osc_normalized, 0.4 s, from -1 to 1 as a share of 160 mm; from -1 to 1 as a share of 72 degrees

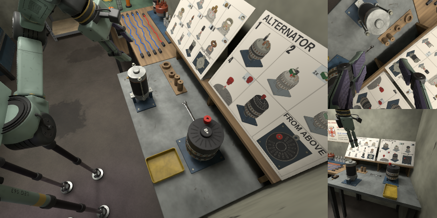R 602 95 348, 48 12 -87, 52 75 40, 59. Base. Camera 562 -398 679, 17 54 -82, 93 -35 -4

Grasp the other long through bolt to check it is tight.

done
